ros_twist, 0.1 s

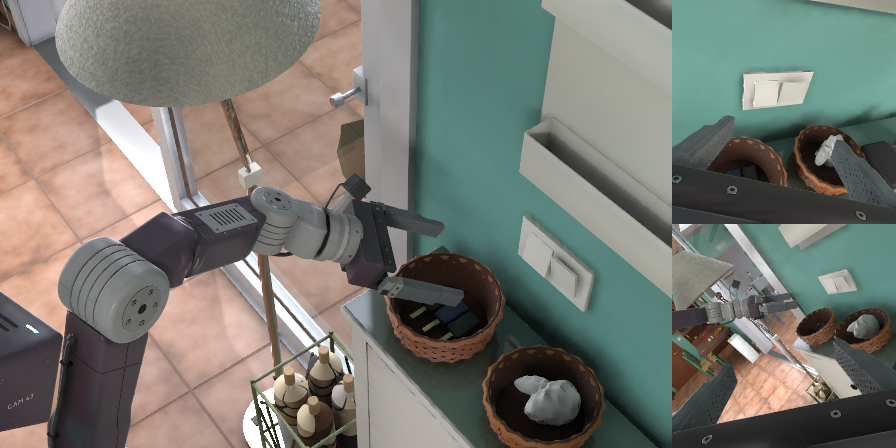R 344 -197 1360, 44 86 -26, 76 -51 -41, 110. L 585 171 1274, 77 -40 -50, -46 -89 0, 110. Camera -11 -485 2360, 36 55 -75, 81 -58 -4

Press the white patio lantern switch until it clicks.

finished: true
